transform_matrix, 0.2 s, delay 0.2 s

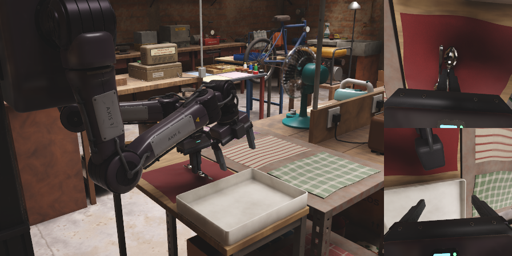R 510 -179 121, 31 0 -95, 95 0 31, 110. L 486 -4 25, 6 -1 -100, -100 1 -6, 4. Base. Camera -176 -902 526, 56 77 -30, 80 -59 -3
right matrix: 0.002 0.952 0.307 0.510 1.000 -0.002 -0.001 -0.179 0.000 0.307 -0.952 0.121; gripper: 0.110
left matrix: -0.009 -0.998 0.056 0.486 -1.000 0.009 -0.005 -0.004 0.005 -0.056 -0.998 0.025; gripper: 0.004
base: 0.000 0.000 0.000

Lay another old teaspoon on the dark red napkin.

right matrix: 0.002 0.952 0.307 0.510 1.000 -0.002 -0.002 -0.179 -0.001 0.307 -0.952 0.121
left matrix: -0.010 -0.999 0.042 0.487 -1.000 0.010 0.000 -0.004 0.000 -0.042 -0.999 0.020; gripper: 0.019
